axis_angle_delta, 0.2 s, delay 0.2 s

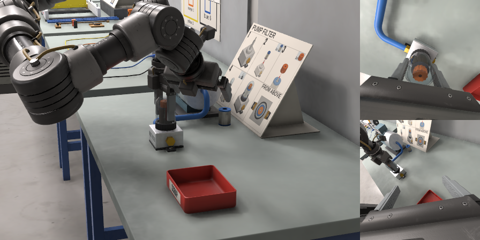R 480 -399 233, 41 67 -63, 82 -57 -7, 110. L 453 -100 93, 0 0 -100, 29 -96 0, 57. Base. Camera 138 -1658 596, 21 93 -31, 97 -23 -1

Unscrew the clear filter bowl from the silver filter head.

right position: 0.0 0.0 0.0
left position: 0.1 -0.2 0.1; rotation: 0.00 0.00 1.00 48.6; gripper: 4.7
base: 0.0 0.0 0.0
